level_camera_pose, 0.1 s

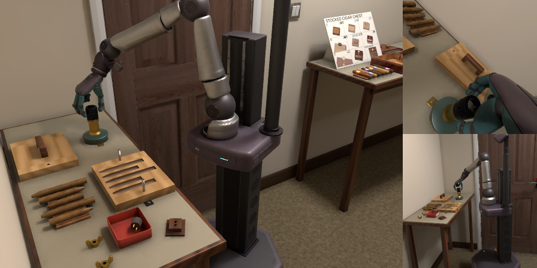R -409 555 1244, 0 100 0, -76 1 -65, 50, tips 15 14 124, 24 79 125, 6 79 125, -10 40 66, -21 39 59. Base. Camera 674, 0 47 88, 100 1 0
R398639561500600500424501435050t500500500i500500500m500500500r500500500l500500500 B500500500

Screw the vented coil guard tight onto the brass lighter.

R398639561500600501469501405050i500501500m500501500l499500500
